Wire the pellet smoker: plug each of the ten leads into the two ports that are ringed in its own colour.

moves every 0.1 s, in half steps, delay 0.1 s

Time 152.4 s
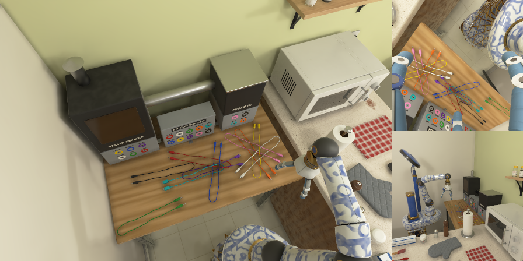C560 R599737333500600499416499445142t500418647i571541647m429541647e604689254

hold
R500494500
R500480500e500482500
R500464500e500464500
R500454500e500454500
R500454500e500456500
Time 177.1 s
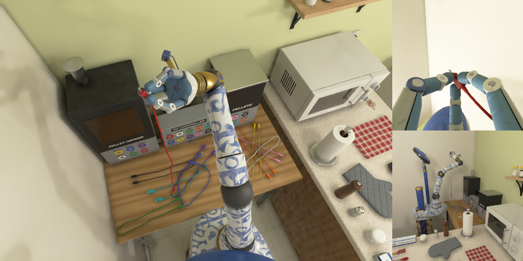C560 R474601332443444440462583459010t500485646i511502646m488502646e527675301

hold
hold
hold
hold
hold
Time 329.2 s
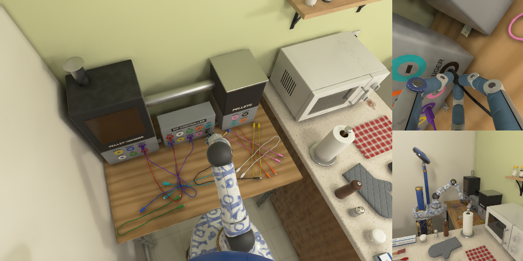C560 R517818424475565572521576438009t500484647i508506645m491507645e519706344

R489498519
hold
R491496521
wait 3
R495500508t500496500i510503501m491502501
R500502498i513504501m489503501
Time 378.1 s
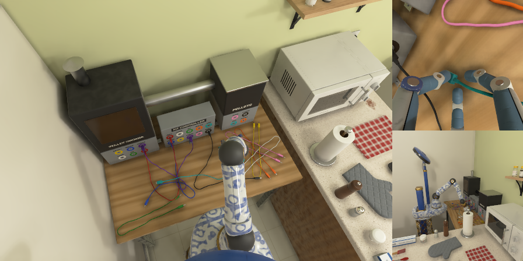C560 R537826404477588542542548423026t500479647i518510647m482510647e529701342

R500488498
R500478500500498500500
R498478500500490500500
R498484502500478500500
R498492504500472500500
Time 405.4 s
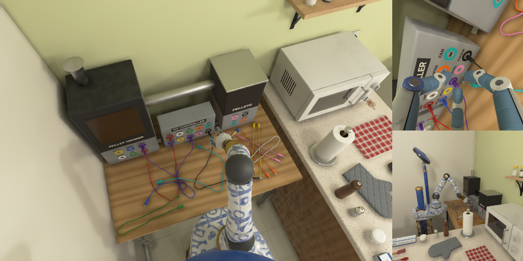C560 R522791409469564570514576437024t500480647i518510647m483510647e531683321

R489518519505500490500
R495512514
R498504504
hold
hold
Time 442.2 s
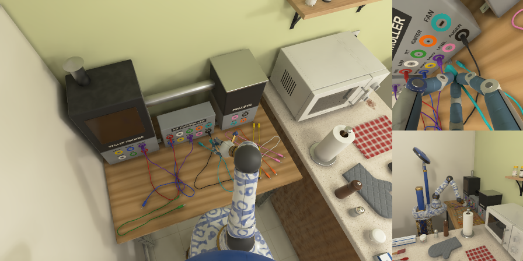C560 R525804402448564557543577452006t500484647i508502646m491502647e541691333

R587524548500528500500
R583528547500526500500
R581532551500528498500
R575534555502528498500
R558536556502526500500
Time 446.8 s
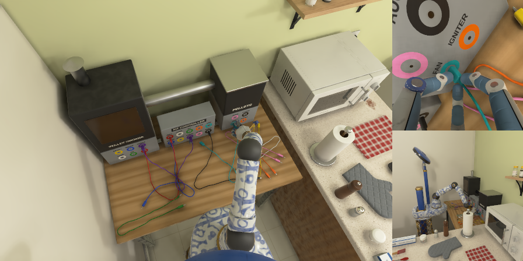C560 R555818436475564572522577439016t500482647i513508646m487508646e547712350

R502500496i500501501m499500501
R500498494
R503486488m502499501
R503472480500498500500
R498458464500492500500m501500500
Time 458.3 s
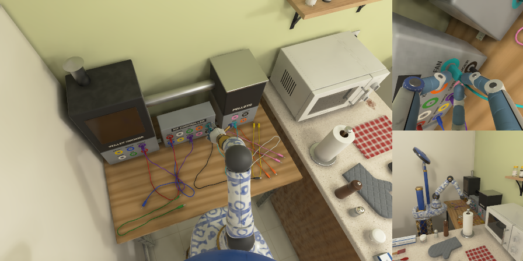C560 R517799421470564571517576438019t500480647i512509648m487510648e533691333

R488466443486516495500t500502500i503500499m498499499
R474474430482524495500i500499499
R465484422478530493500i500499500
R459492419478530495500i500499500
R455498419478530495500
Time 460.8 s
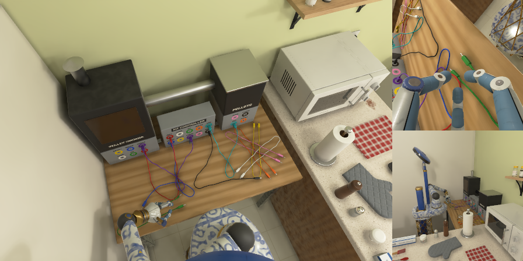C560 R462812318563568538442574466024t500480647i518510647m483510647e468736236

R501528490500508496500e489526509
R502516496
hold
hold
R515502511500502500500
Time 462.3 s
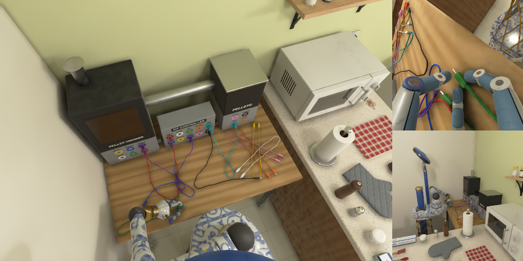C560 R474827324571564530441577475023t500480647i517509646m483509646e463747243

Ri500504501
Ri501506502m499506502
hold
Rt500504500i487498499m513498499
Ri478494492m522493492
Ri481495492m519495492
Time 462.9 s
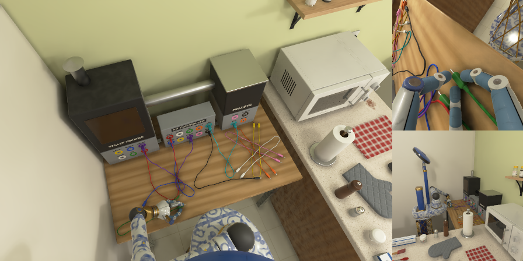C560 R474828323571564530441577475017t500481647i515504645m486503645e462747243

Ri484499493m516499493
Ri484501494m516501494
hold
hold
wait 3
R500484500
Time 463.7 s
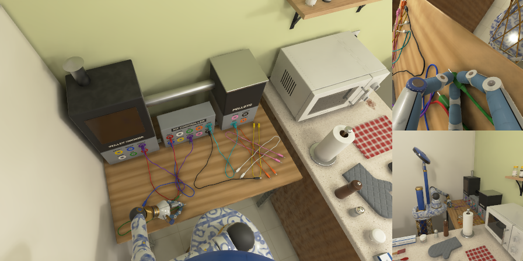C560 R474829324571564530441577475010t500484647i511501645m489501646e462747243

R500466502e504486494
R500442502
R500424502500500498500
R500406504502498494500e515454489
R497396508505496490500e517458487
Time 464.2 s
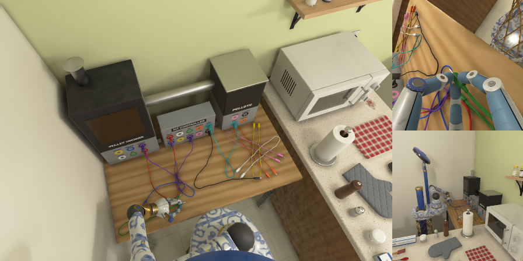C560 R474815324571564530441577475010t500484647i511502646m489502646e464740242

R497392510507496488500e517464487
R497392512507496486500e515468491
R497392514507494484500e512472493
R497392514507494484500e512474495
R497392516509494483500e512474497
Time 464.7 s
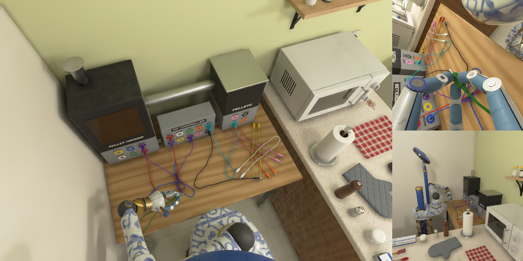C560 R474787327575555536450584476010t500484647i511502646m489502646e468730239

R497392518509492483500e510476501
R497392520509492483500e508482501
R497392520509492483500e506486502
R495392522511492481500e504486504
R495392522511492481500e504484506
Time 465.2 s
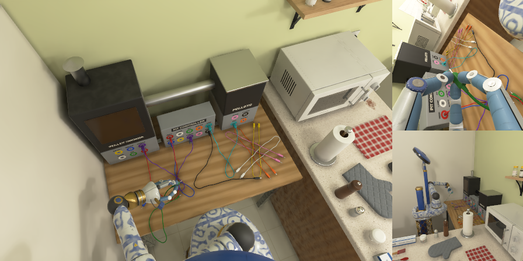C560 R473758332579541545464591480010t500484647i511502646m489502646e471723239

R497394522511492481500e504486506
R497394522513492481500e504488506
R496392524513492481500e501488508
R496392524513492481500e501488508
R496394524513490481500e501486510
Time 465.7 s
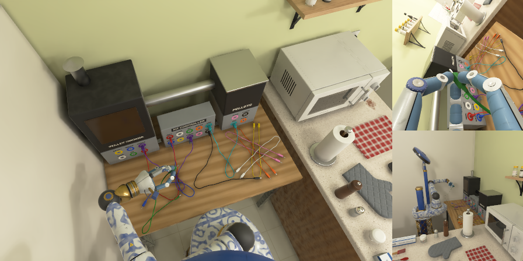C560 R472729338581524553480597487010t500484647i511502646m489502646e473719241

R496394524513490483500e503486510
R496394524513492483500e503486512
R494392524513492481500e501488514
R494392524515490481500e501486514
R496392524515490483500e503486514
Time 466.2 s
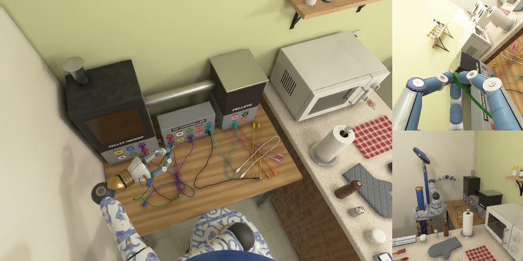C560 R472701345579506561496600496010t500484647i511503646m489502646e473714245

R497394522515490483500
R497394522515492483500
R497392522515492483500
R497392520515490483500
R497392518513490485500
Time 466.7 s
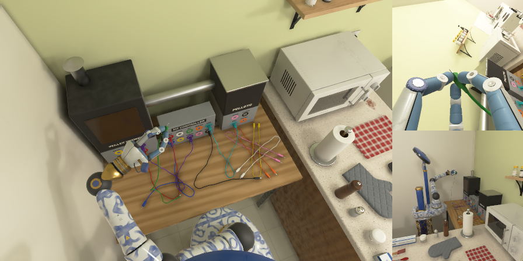C560 R471672351574487566509599508010t500484647i511503646m489502646e474709250

R497390516513492485500e502482528
R497392516513492487500
R495392514513492487500
R497400510511494491500
R498412506
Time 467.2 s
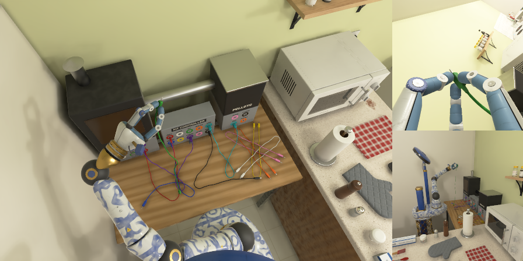C560 R471644355567473569519596519010t500484647i511503646m489502646e476702259

R498434504504498496500
R500454502
R500474500
hold
hold
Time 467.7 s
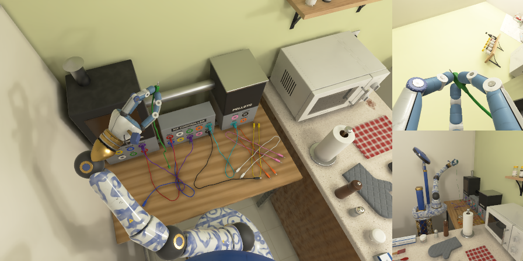C560 R470631355566471569520596521010t500484647i511503646m489502646e478698269

hold
hold
hold
hold
hold
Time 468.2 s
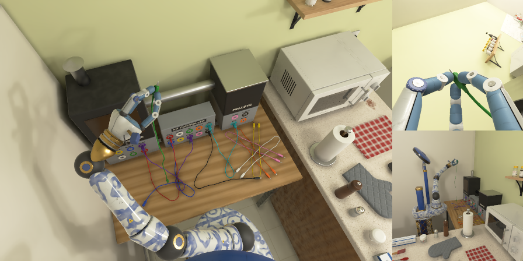C560 R470631355566470569521595522010t500484647i511503646m489502646e478698268

R500500500
hold
hold
hold
hold
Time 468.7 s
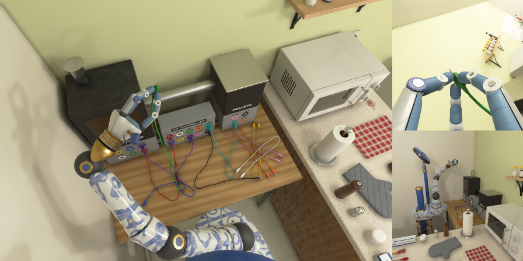C560 R470631355566470569521595522010t500484647i511503646m489502646e478698268

hold
hold
hold
hold
hold
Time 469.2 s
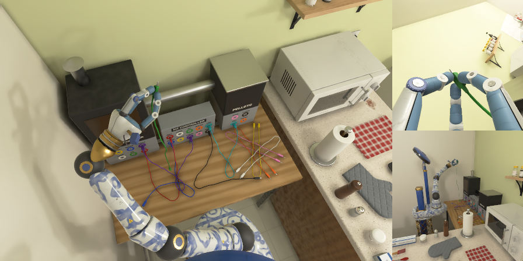C560 R470631355566470569521595522010t500484647i511503646m489502646e478698268

hold
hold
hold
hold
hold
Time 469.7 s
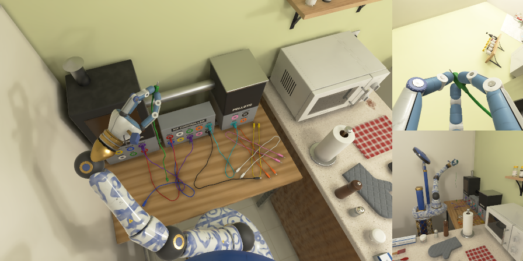C560 R470631355566470569521595522010t500484647i511503646m489502646e478698268

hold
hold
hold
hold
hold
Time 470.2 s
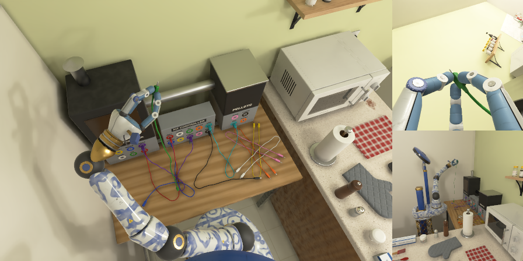C560 R470631355566470569521595522010t500484647i511503646m489502646e478698268

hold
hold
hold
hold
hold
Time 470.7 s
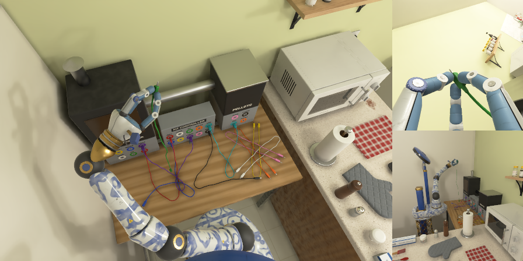C560 R470631355566470569521595522010t500484647i511503646m489502646e478698268

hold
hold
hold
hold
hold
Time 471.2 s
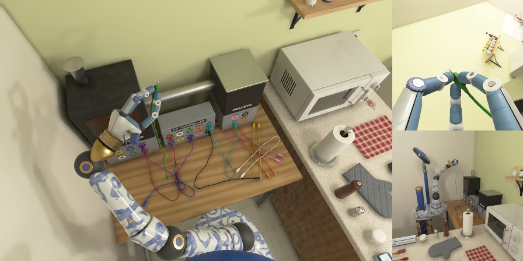C560 R470631355566470569521595522010t500484647i511503646m489502646e478698268

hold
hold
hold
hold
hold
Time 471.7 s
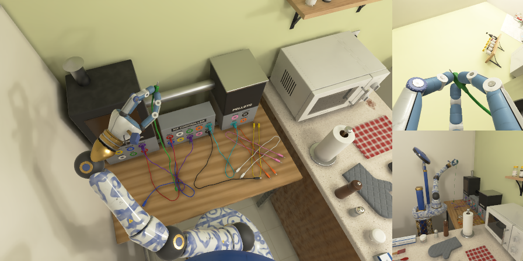C560 R470631355566470569521595522010t500484647i511503646m489502646e478698268

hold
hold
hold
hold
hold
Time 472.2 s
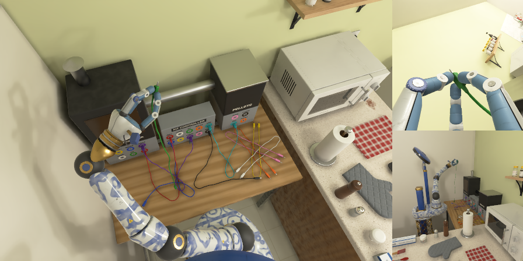C560 R470631355566470569521595522010t500484647i511503646m489502646e478698268

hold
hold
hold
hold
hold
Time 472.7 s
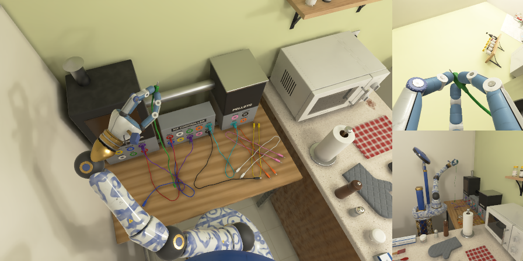C560 R470631355566470569521595522010t500484647i511503646m489502646e478698268

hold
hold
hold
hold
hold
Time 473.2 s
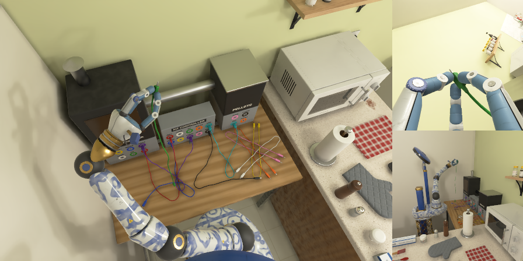C560 R470631355566470569521595522010t500484647i511503646m489502646e478698268

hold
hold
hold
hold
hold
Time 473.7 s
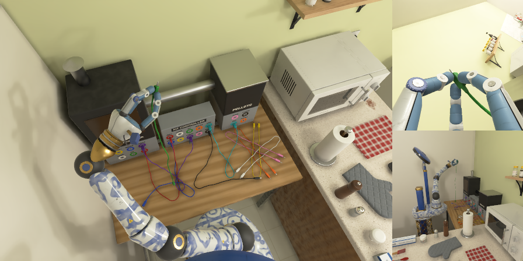C560 R470631355566470569521595522010t500484647i511503646m489502646e478698268

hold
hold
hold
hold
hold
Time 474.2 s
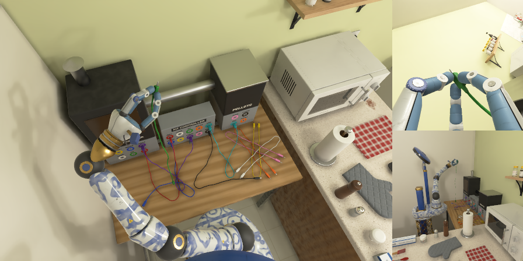C560 R470631355566470569521595522010t500484647i511503646m489502646e478698268

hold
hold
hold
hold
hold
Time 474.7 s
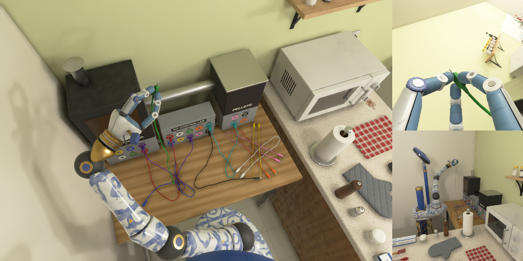C560 R470631355566470569521595522010t500484647i511503646m489502646e478698268

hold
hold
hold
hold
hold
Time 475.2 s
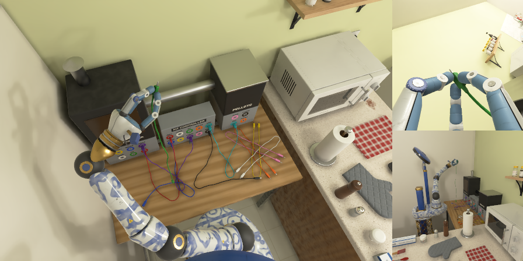C560 R470631355566470569521595522010t500484647i511503646m489502646e478698268

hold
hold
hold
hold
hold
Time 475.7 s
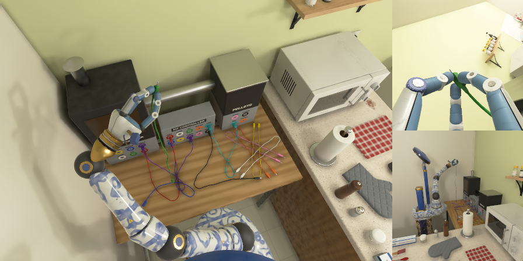C560 R470631355566470569521595522010t500484647i511503646m489502646e478698268

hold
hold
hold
R506502502
R514504505
R524504508
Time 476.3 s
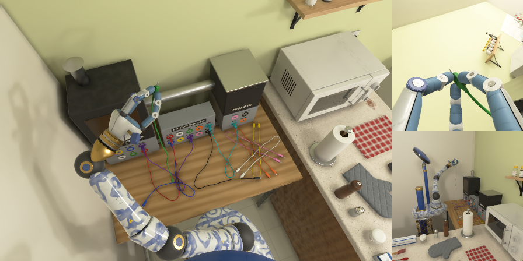C560 R471631356566470569521595522010t500484647i511503646m489502646e478698268

R529506510498500502500
R537510512
R545512515498500502500
R553514517498500502500
R559516522498500504500e514494475
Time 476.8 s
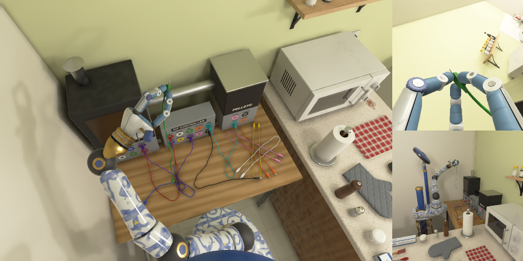C560 R479634358566471569520596520010t500484647i511503646m489502646e481696262

R567518524498500504500e514494477
R574520527496500504500e518492477
R584524530496500504500e521490479
R590526532496500504500
R594532534496500504500
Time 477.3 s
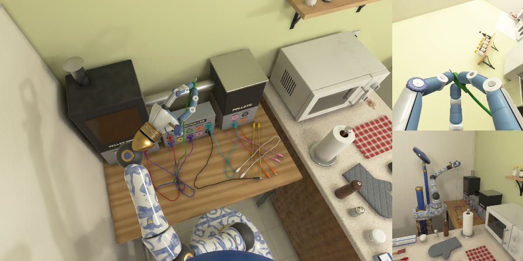C560 R498639365567475570517597518010t500484647i511503646m489502646e485694256

R594542534494500506500
R574570531489498509500
R537592522487498513500
R478596505487498513500
R427590487487498511500
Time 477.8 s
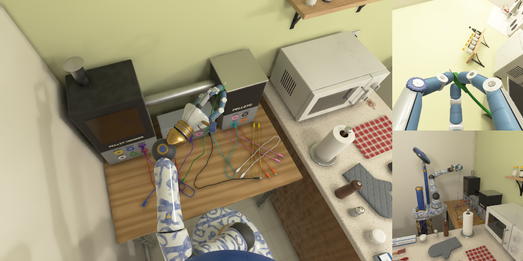C560 R518656373567485573510599511010t500484647i511503646m489502646e489693252

R399580475487498511500
R390570471487496509500
R388566473489494509500
R388568471489494509500
R390570471487494509500
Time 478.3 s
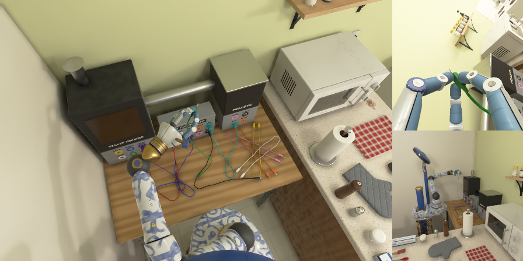C560 R492677368565498576502600502010t500484647i511503646m489502646e485698249

R394574473487494509500
R398578473487492511500
R400582473487490511500e474528504
R404586474485488509500e474528502
R407590476485488509500e476526504
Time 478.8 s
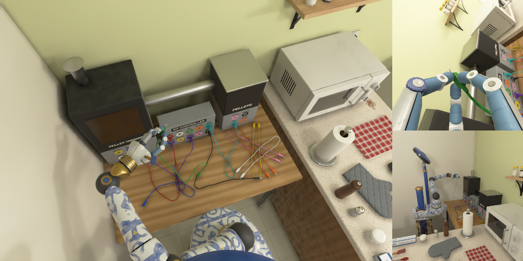C560 R464697360560511579493599491010t500484647i511503646m489502646e478705249

R413594478483486511500e480522505
R417600481483486511500e482524505
R425602481481484511500e486520503
R429608483481482511500e488518499
R435610484479480511500e490516497
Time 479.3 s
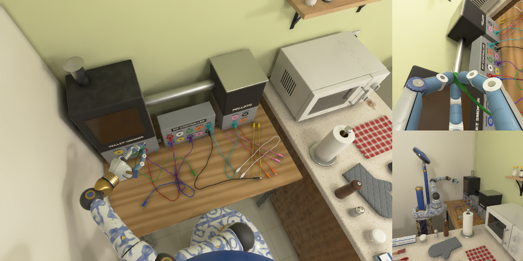C560 R440724355549527583487596477010t500484647i511503646m489502646e472712250

R441614488479480511500
R450618493477478511500
R458622497477476511500
R466626502475476508500e498506500
R474626506476474506500e496506504
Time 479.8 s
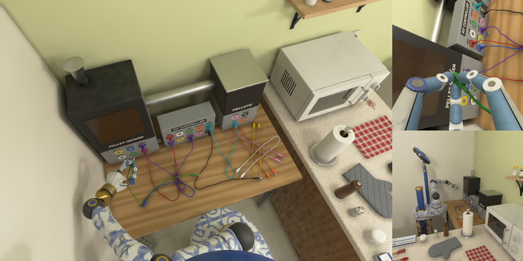C560 R424755352529546584485589457010t500484647i511503646m489502646e470716250

R485628511476470506500e495500510
R493628518476468506500e495496518
R494628526482468503500
R492626536490466501500
R486618555494462502500
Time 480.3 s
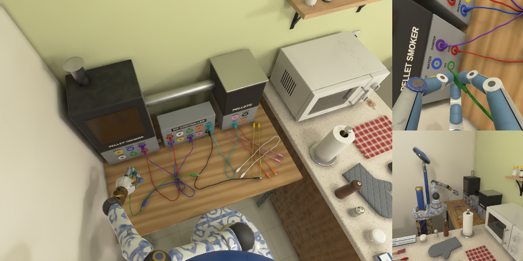C560 R419790356506562578496578438010t500484647i511503646m489502646e467719254

R481604571496460502500
R477578583498462502500
R475552583500466502500
R481532569500472500500
R487520551500480500500
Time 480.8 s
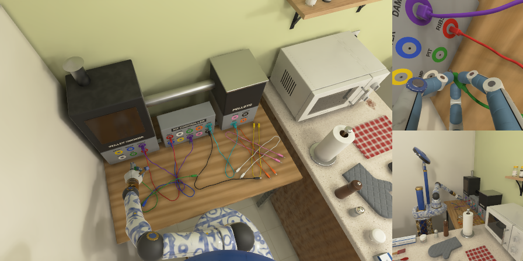C560 R412815373482564574516576438010t500484647i511503646m489502646e459729270

R494508528
hold
hold
R500496502500498500500
R500498502
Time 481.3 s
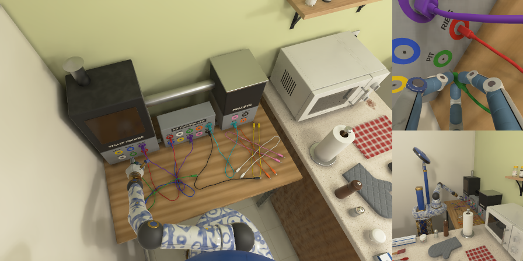C560 R410818380475565572521576439010t500484647i511503646m489502646e458730278

hold
hold
R499498508502500502500
R501496518504500502500
R500496524
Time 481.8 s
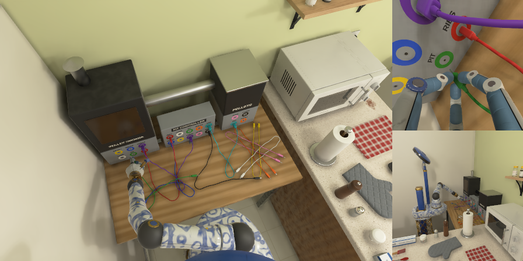C560 R410818381474564573521577440010t500484647i511503646m489502646e458730278

R501496522504500500500
R499498518
R495500514
R495502510
R498502506
